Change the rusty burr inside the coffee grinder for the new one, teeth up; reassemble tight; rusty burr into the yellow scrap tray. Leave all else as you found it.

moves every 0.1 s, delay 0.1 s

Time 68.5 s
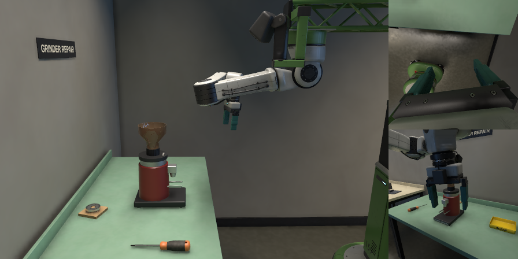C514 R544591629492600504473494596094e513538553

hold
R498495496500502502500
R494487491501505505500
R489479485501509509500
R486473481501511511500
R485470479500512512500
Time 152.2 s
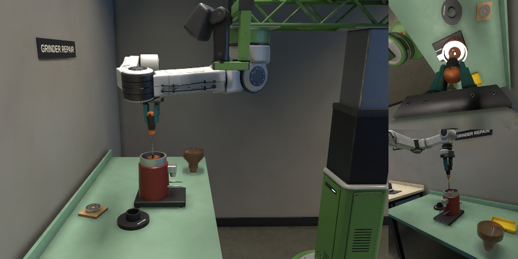C514 R456570561500600500402500521031e459524480

R501503500500446500500
R500503500500446499500e500501502
R500503500499445499500
R501503500500445499500
R501503500500446500500e500501500
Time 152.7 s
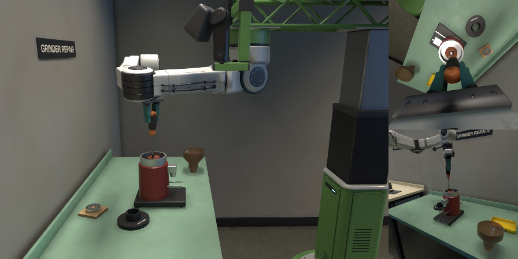C514 R456570562499600500438500422031e459523480

R501503500500446499500
R500503500500446499500
R500503500500445499500e500501500
R500503500500445499500
R501503500500446500500
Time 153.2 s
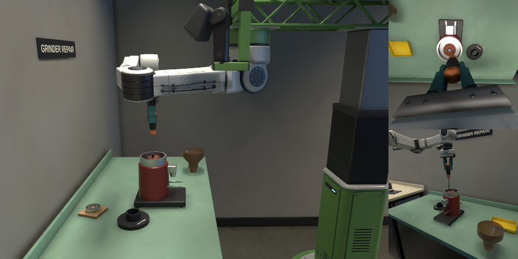C514 R456570562500600500533500406031e459523480

R501502500500450500500e500502500
R500498500500468500500
R500494500500491499500
R500493500500520499500
R501495500500542500500
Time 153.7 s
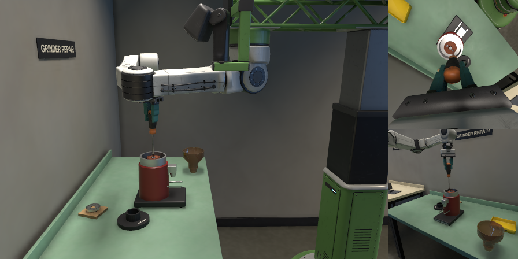C514 R456569561500600500576500435031e459523480

R501498500500552500500e500497499
R501499500500554500500
R500500500500554500500
R500500500500554500500e500502499
R500500500500554500500
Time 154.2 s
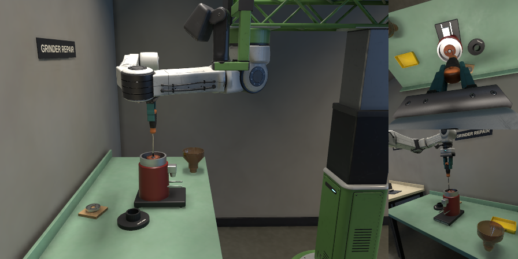C514 R456568561500600500490500400031e459523480

R501499500500554500500e500499500
R500499500500554500500
R500500500500554500500e500499500
R500500500500554500500
R500499500500554500500e500500500
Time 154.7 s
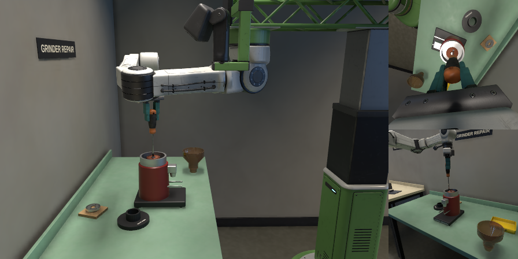C514 R456568561500600500411500455031e459523480

R500500500500554500500
R500500500500554500500e500499500
R500500500500554500500
R500499499500554500500
R500499500500554500500e500499500
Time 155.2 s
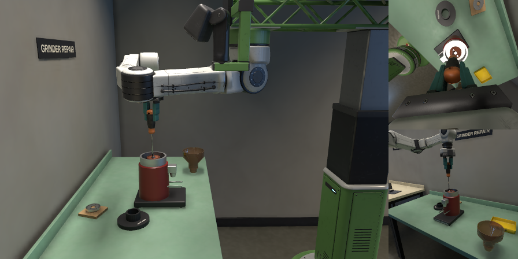C514 R456569561500600500409500542031e459523480

R500500500500554500500
R500500500500554500500e500499500
R500500500500554500500
R500499500500554500500e500499501
R500499501500555500500
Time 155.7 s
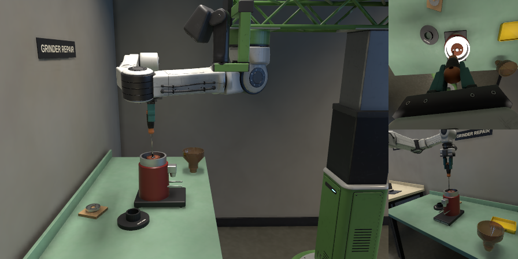C514 R456569561500600500496500600031e459524480

R500500500500555500500
R500501500500550499500e500500500
R500504500500531499500
R500507500500508500500
R500506500500480500500
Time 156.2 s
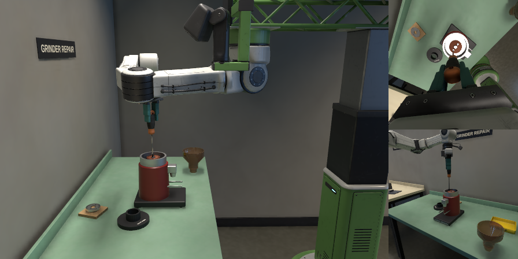C514 R456570561500600500567500574031e459524480

R501503500500458500500
R501503500500448500500e500501500
R501503500500445500500
R500503499500444500500
R500503500500445500500e501493497
